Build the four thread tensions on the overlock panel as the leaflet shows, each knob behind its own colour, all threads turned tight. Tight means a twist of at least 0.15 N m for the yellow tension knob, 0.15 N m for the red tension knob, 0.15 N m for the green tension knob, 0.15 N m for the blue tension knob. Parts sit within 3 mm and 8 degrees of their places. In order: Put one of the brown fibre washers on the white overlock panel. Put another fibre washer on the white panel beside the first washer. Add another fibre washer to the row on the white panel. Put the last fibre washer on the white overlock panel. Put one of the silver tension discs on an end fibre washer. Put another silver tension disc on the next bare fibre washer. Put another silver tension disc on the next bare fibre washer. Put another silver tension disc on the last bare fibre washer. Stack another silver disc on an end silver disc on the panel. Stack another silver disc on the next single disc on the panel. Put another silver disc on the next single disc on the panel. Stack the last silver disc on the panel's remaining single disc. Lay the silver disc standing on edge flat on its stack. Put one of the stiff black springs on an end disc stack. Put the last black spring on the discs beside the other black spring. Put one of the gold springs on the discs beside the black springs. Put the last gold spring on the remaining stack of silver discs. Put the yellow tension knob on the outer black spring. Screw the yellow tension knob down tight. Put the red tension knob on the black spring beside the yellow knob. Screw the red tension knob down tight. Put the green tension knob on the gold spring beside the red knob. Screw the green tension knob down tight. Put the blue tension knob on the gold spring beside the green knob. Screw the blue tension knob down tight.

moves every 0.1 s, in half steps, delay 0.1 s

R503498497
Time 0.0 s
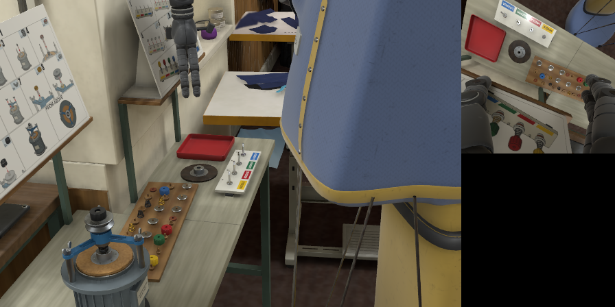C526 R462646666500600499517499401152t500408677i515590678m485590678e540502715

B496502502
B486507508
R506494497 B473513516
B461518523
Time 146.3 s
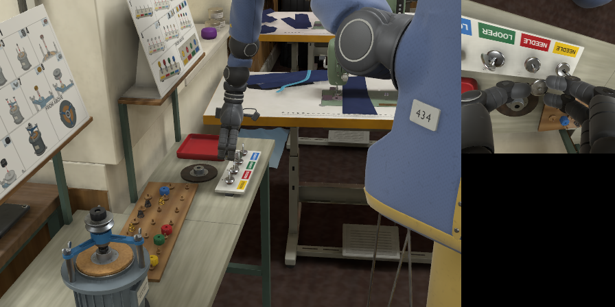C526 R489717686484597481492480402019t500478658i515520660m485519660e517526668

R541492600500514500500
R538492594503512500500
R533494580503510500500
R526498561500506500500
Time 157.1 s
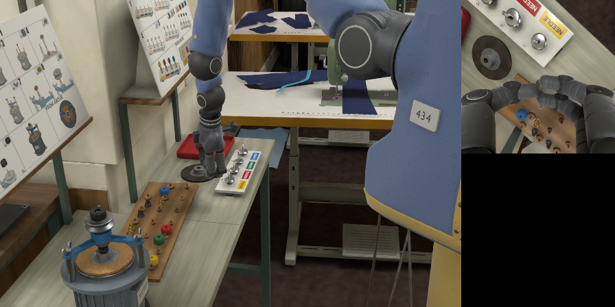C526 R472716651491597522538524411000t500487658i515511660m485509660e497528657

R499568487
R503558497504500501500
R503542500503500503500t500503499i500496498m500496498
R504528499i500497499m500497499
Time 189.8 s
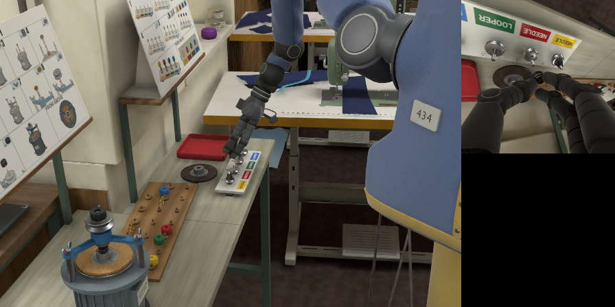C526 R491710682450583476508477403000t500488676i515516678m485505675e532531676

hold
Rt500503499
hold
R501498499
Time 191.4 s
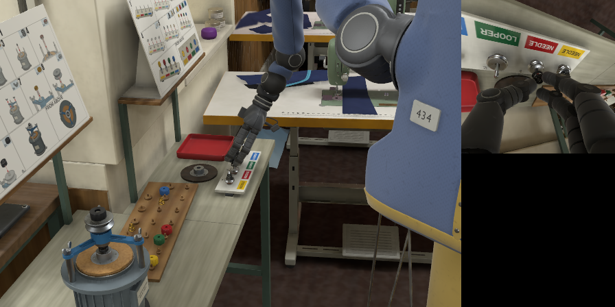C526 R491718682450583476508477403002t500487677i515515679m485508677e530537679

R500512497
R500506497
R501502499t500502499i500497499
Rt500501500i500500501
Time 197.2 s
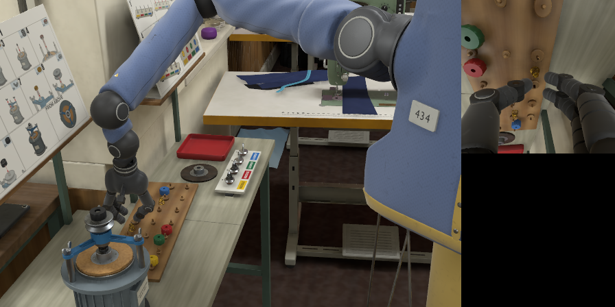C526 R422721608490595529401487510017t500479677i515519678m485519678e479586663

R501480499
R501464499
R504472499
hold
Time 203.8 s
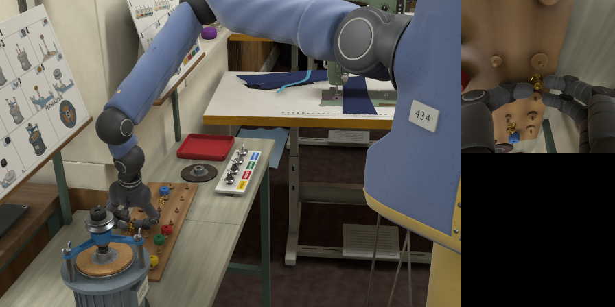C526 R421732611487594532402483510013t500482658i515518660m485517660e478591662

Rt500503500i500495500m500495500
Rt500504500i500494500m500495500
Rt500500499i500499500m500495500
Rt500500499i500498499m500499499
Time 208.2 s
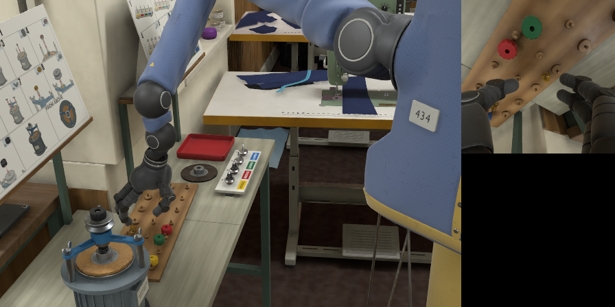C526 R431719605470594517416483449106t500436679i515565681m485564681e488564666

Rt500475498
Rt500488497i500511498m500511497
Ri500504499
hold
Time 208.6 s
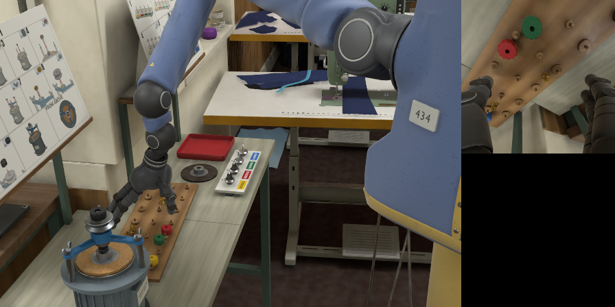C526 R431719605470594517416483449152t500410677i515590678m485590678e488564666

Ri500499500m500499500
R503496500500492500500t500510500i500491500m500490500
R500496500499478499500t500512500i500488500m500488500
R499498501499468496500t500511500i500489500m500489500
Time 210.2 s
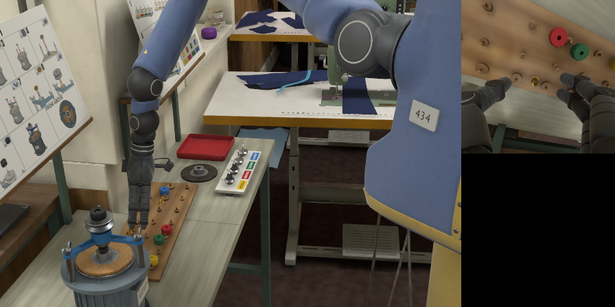C526 R427720606486598488521491403076t500444677i515544679m485542678e492550665

R496496501506436494500t500511500i500487500m500488500
R497496500507438496500t500512500i500487500m500487500
R497498500509438497500t500512500i500487500m500487500
R497498500509440497500t500513500i500488500m500493500
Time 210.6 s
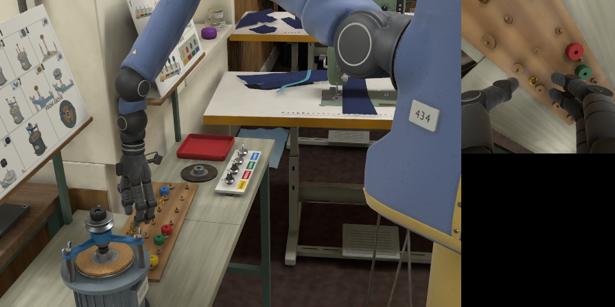C526 R426720607496599489568494427044t500459677i515527679m485525678e488552662

R496498499509442497500t500513499i500494499m500494499
R496498499508444500500t500514499i500496499
R497498500508448500500t500506500m500499500
R497496500507450502500t500502499i500496499m500497499
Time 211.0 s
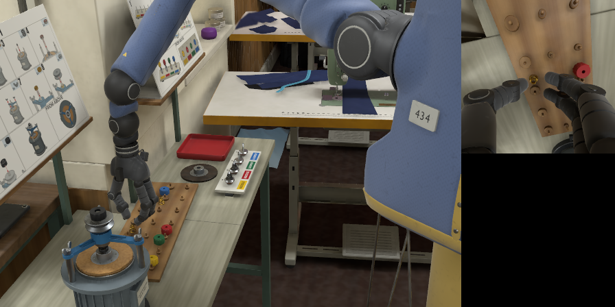C526 R425720607501600495593497462023t500475677i515520678m485520678e484554660

R499498499507454502500t500504500i500499500m500499500
R499498499506458503500t500503499
R497498500504462501500t500505499i500499500m500498500
R497498500504472501500t500499500i500501500m500501500
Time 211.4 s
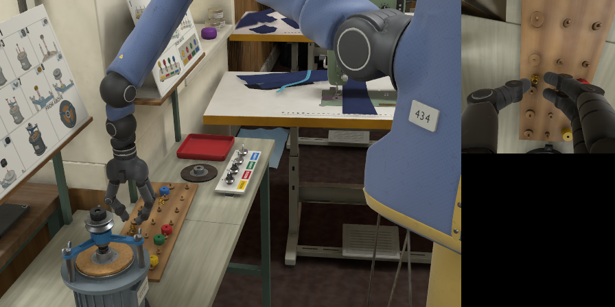C526 R424720607500600499600500491019t500477676i515518678m485519678e482555659

R497498500501484501500t500502500i500498500m500499500
R497498500501492501500t500502501i500501501m500500501
Rt500501500i500499500m500499500
R499498501500500500500t500504499i500497499m500496499
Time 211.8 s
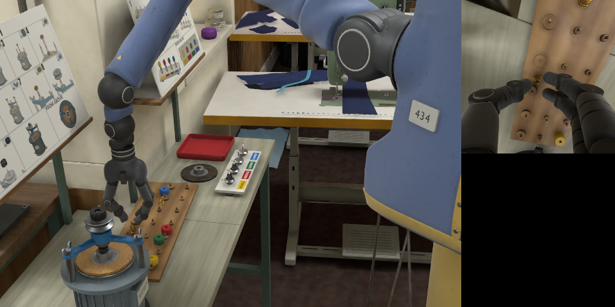C526 R423721607500600500600500503016t500479676i515518678m485518678e481556658

R497498500t500501500i500501500m500501500
R497498500m500501500
Rt500499501
R503496500
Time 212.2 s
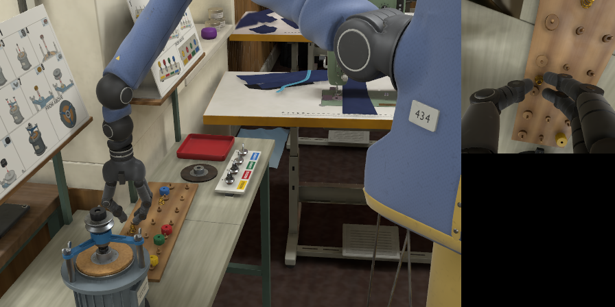C526 R422721607500600500600500503015t500480676i515518678m485518678e481556658

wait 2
R503498497500496500500
R503498494500486500500
R503498494500480500500
R502500493500480500500
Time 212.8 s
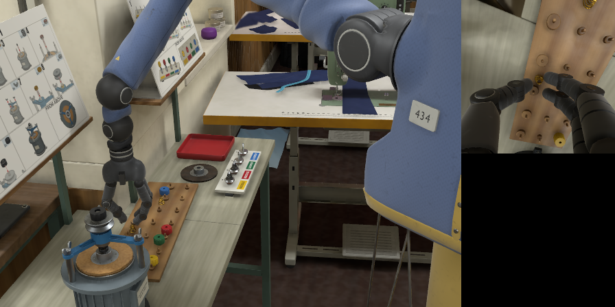C526 R422721606500600500600500510016t500480677i515518678m485518678e480557658

R503510494500486500500
R503522497
R501524499
R503518500
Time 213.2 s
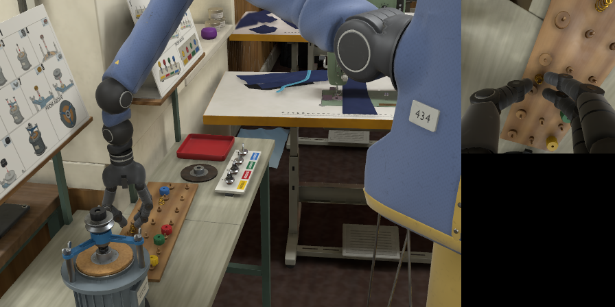C526 R422724606500600500598500518016t500480677i515519678m485519678e479560658

R503510500
R503504500
hold
hold
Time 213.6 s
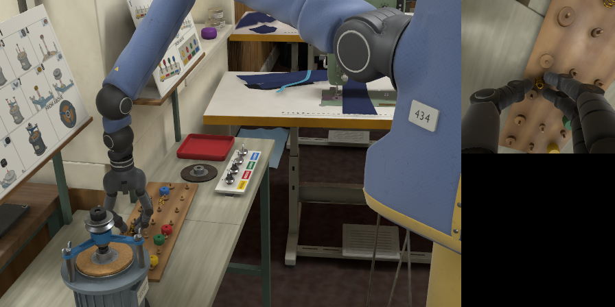C526 R422728606500600500598500518016t500480677i515519678m485519678e479563658

Rt500501500i500499500
Rt500505500i500495500m500496500
hold
Rt500505500i500495500m500496500
Rt500505500i500495500m500496500
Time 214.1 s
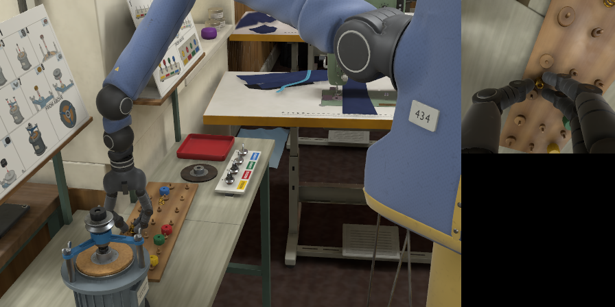C526 R422728606500600500598500518010t500483677i515515678m485516678e479563658

Rt500505500i500495500m500496500
Rt500506500i500495500m500496500
Rt500501499i500498500m500499500
Rt500504498i500499499m500498499
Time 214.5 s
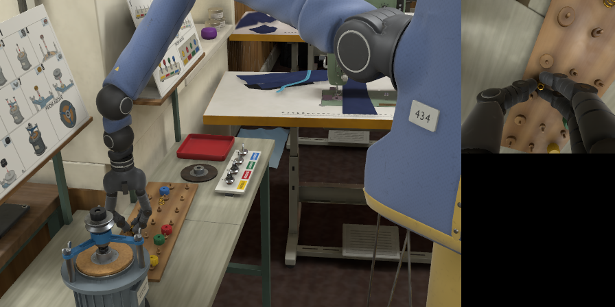C526 R422728606500600500598500518001t500488678i515509678m485513678e479563658

Rm500497498
Ri500499500
Rt500504499i500499500m500497499
hold
hold
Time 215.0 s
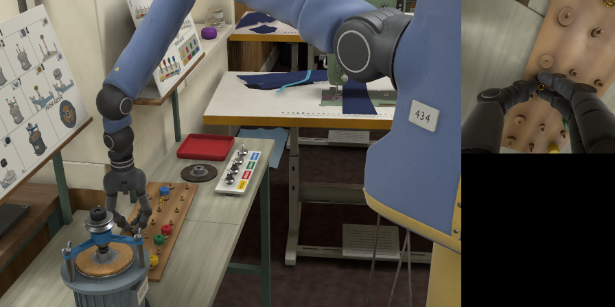C526 R422728606500600500598500518000t500488677i515509678m485513678e479563658

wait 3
R501498499
hold
hold
R503494500
R503490500
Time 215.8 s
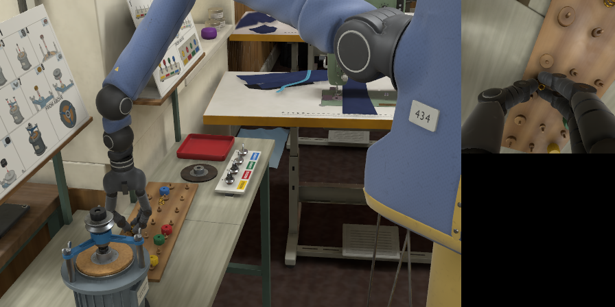C526 R422728606500600500598500518000t500489677i515509678m485513678e479563658

R503484500
R503476500
R503458500500504500500
R510444504500510500500
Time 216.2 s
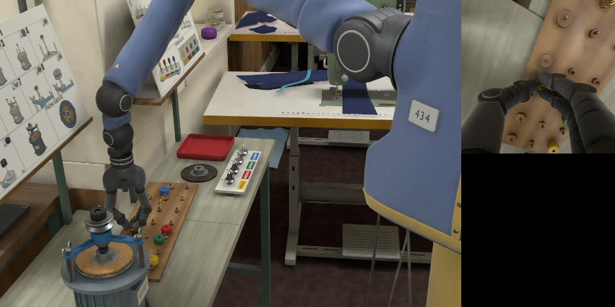C526 R422724606500600500599500517000t500489677i515509678m485513678e480558658

R538446525500518500500
R570460546500526500500
R588476559499532501500
R595488566500538500500
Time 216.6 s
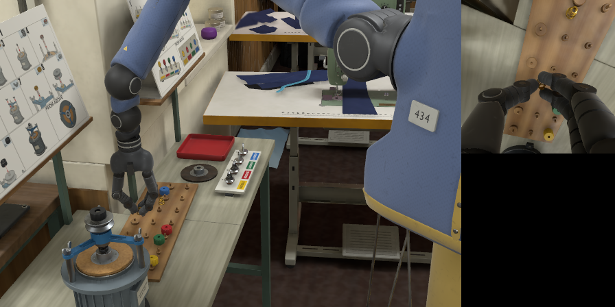C526 R430715611500600501600500504000t500489677i515509678m485513678e485545657

R595492566500542500500m500495499
R592492566500542500500m500495498
R588492571499544499500
R582492579499548499500
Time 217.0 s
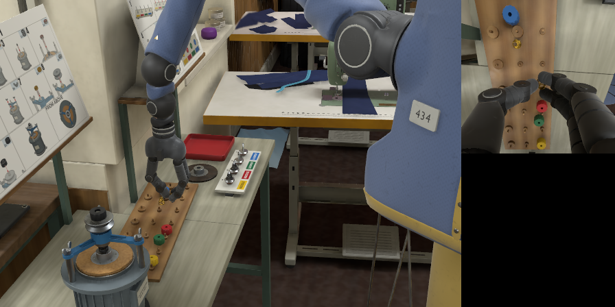C526 R450713625499600501597501474000t500489677i515509678m485513678e496532658

R571492587500548500500
R561492597500548500500
R558492600500548500500
R555492600500548500500
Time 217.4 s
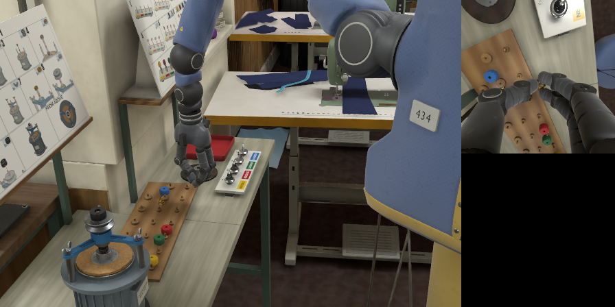C526 R466712645500600500580500440000t500489677i515509678m485512678e506523660

R555490600501546499500
R557490598501544499500e538496519
R557492598500542500500
R554492598501540501500
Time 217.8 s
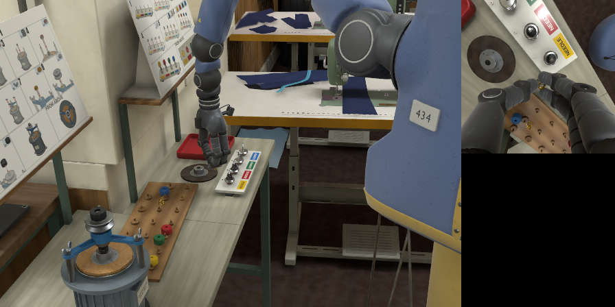C526 R478711667500600500554500416000t500489677i515509678m485512678e516519663

R552492594501534501500
R550492588501528499500
R543494576501522499500
R533498560500516500500
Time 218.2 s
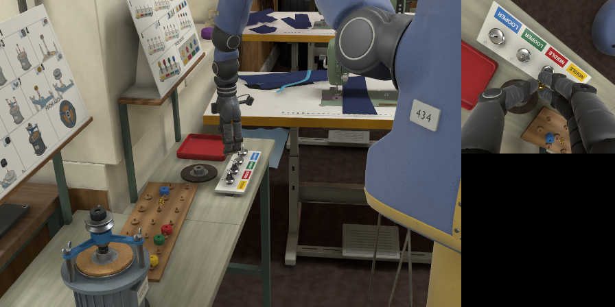C526 R491710690500600500528500404000t500489677i515509678m485512678e525519667

R524506539501510501500
R512514519503506500500
R504510507
hold
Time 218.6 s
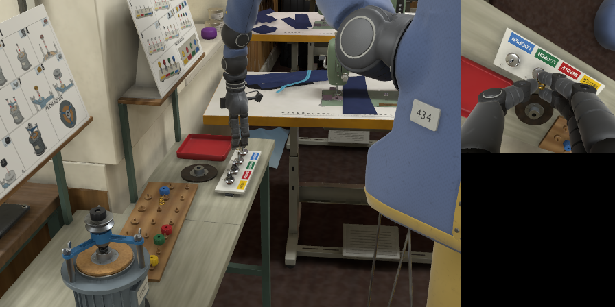C526 R495712698500600500521500402000t500489677i515509678m485512678e526521668

hold
R501496496
hold
hold
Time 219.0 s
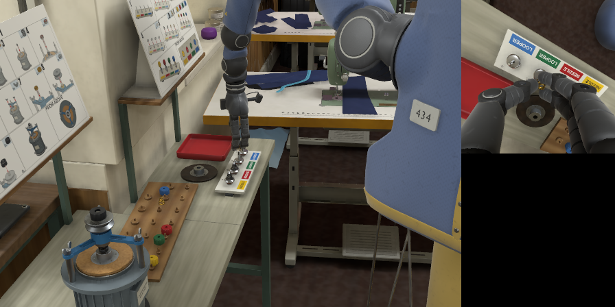C526 R495712698500600501521501402000t500489677i515509678m485512678e526521668

R500498497
R499498496
hold
R500496497499500501500
hold
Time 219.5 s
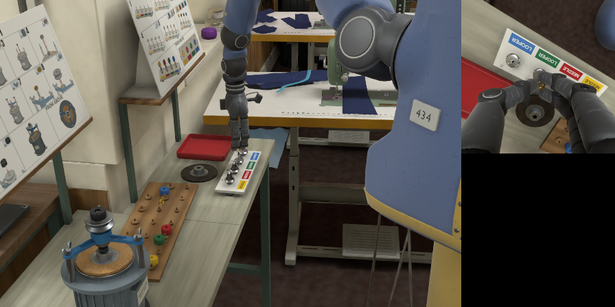C526 R495713698500600501521501402000t500489677i515509678m485512678e525521668

hold
R501500501
R501504504
R501506501
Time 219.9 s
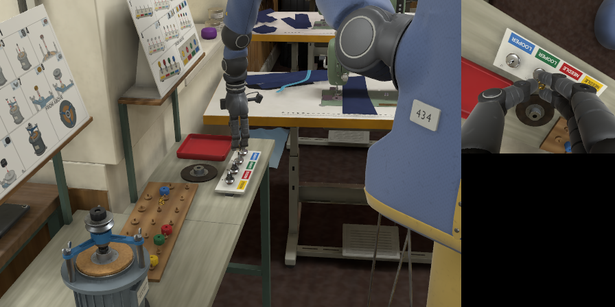C526 R495713698499600500521500402000t500489677i515509678m485512678e526522669

R501506499
R500506497
R500506497
R501506499
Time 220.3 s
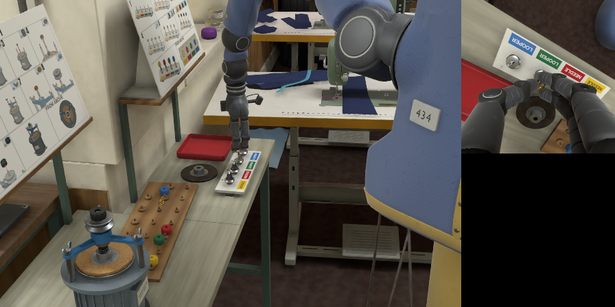C526 R495715699499600500521500402000t500489677i515509678m485512678e525523670

R501508499
R501512499
R500514500
R500516500
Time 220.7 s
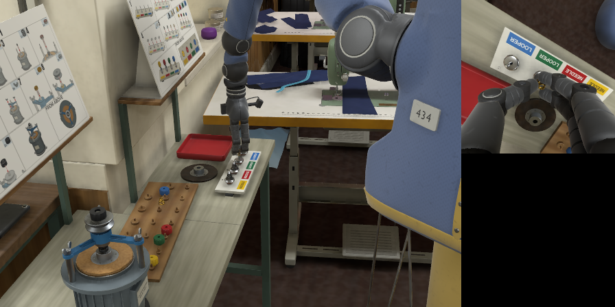C526 R495718699499600500521500402000t500489677i515509678m485512678e524526671

R500516497
R501510496
Rt500502499m500497499
R501498499t500501500m500499500
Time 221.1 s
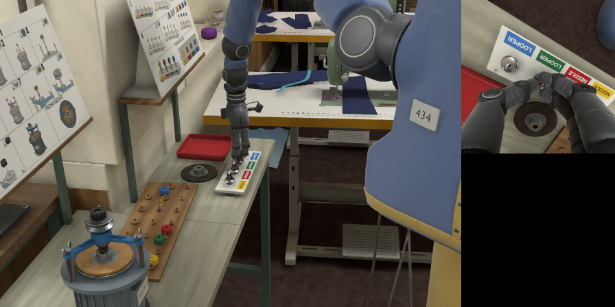C526 R495721699499600500521500402000t500489677i515509678m485512678e523528672

Rt500499500i500501500m500501500
R500498497t500498500i500503500m500502500
Rt500496500i500504500m500503500
Rt500495500i500505500m500505500
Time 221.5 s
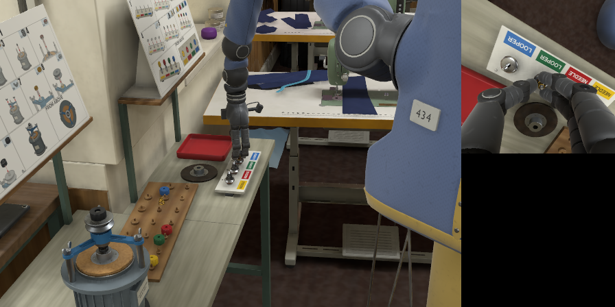C526 R495721699499600500521500402002t500488677i515510678m485514678e522529672

Rt500493500i500510500m500508500
Ri500507500m500505500
Rm500501500
hold
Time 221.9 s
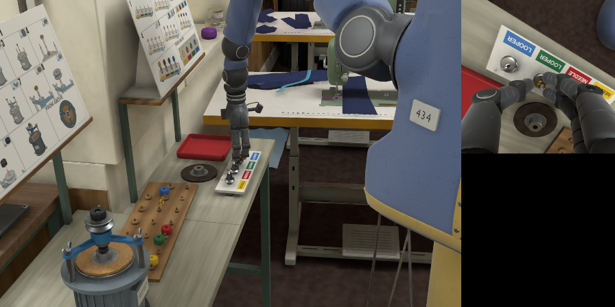C526 R495721699499600500521500402017t500480677i515519678m485520678e522529672

hold
hold
R501488499
R501476499
R500464497
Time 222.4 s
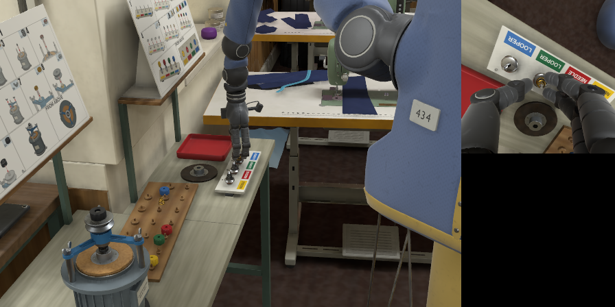C526 R495720699499600500521500402017t500480677i515519678m485519678e523528671

R499458496500504500500
R492464489500524500500
R483474480500544500500e521498507
R475488474500558500500e520512514
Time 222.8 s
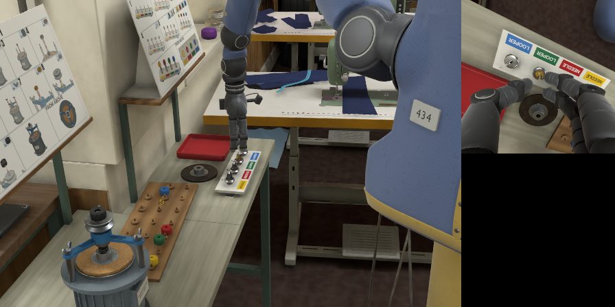C526 R494712697499600500508500400017t500480677i515519678m485519678e526522669

R474496473500566500500e514520517
R474502470500568500500e510526519
R475502471500568500500
R475502471499568499500
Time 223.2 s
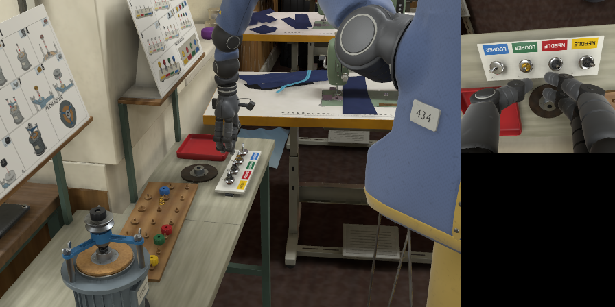C526 R488712691500600500459500409017t500480677i515519678m485519678e532523672

R475502471499566499500
R472502469500568500500
R472502469500568500500
R471502467497568500500
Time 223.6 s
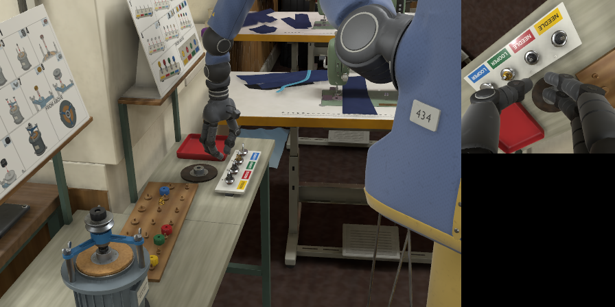C526 R482713685500600500419500441017t500480677i515519678m485519678e534527675

R468502464496568501500
R462504458491568503500
R454504453487566504500
R446506444480558511500e526556533
